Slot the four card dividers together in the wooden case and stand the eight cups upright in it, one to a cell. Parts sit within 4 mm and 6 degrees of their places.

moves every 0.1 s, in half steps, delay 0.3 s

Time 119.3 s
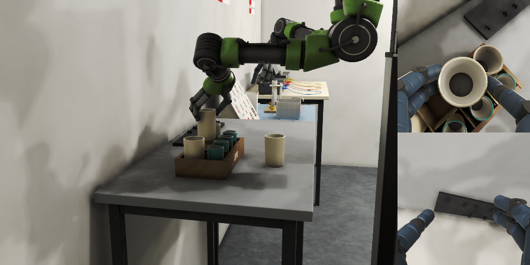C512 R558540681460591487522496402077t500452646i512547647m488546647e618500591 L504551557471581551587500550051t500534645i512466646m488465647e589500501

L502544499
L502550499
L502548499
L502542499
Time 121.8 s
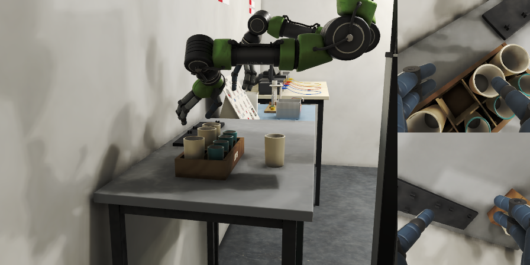C512 R535540629484597480542488410077t500452646i512547647m488546647e633499602 L493552546467581549583500556072t500545646i512456646m488456647e582499500

R510526362494486505500 L410498405500488500500
R517532363495486507500 L424496418498490501500
R524538364494488510500 L448498443498492501500
R530540363495488512500 L470498468
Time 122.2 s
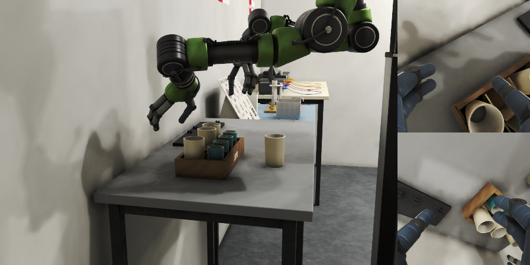C512 R532541608487596477549486414077t500452646i512547647m488546647e634499611 L477552530464580547579500561072t500545646i512456646m488456647e567494496

R539542363495488516500 L486498487
R548540362496488518500
R555540363497488520500
R561540365497490520500
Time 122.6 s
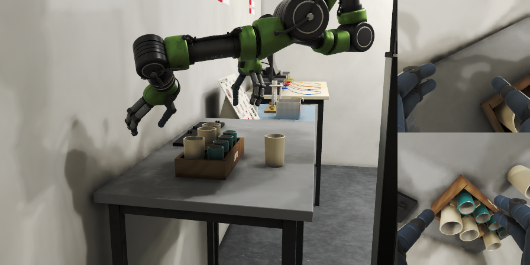C512 R536548580483595474557488419077t500452646i512547647m488546647e632499619 L464552516461580545575500566072t500545646i512456646m488456647e556488491

R562538376497492520500
R556532395498494519500
R542522424497494513500
R527514457499496507500
